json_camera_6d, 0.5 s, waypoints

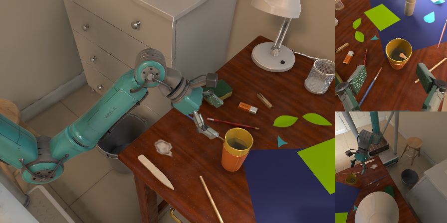R 133 23 782, 75 54 40, -22 76 -61, 96. Camera 1534, 0 -64 -77
{"arm": {"position": [0.133, 0.023, 0.782], "rotation": [0.629, -0.368, -0.685, -0.221, 0.760, -0.611], "gripper": 0.096}}

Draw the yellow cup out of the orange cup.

{"arm": {"position": [0.135, 0.042, 0.768], "rotation": [0.591, -0.391, -0.705, -0.247, 0.745, -0.619], "gripper": 0.096}}
